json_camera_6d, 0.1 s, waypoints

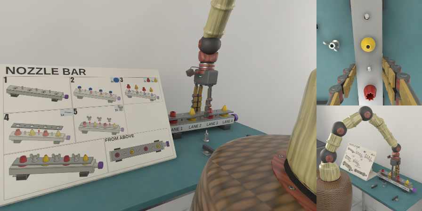R 189 25 733, -5 97 25, -45 -25 86, 51. Base. Camera 289, 6 -97 -25
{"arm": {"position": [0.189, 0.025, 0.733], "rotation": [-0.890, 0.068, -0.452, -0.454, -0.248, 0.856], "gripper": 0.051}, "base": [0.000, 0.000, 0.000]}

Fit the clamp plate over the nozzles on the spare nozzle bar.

{"arm": {"position": [0.189, 0.021, 0.732], "rotation": [-0.892, 0.068, -0.446, -0.449, -0.248, 0.859], "gripper": 0.040}, "base": [0.000, 0.000, 0.000]}
